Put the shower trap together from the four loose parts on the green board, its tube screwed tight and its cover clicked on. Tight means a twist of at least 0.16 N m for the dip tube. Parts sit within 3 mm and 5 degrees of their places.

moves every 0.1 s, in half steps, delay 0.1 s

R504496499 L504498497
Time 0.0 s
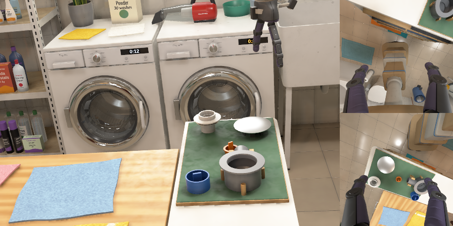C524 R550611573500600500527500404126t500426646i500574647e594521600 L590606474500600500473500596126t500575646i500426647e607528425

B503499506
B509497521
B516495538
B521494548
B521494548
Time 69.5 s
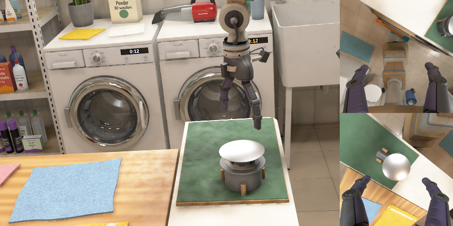C524 R525628520500600500546500411120t500432646i500568646e547539565 L582606463500600500458500591126t500575646i500426647e607528417

done
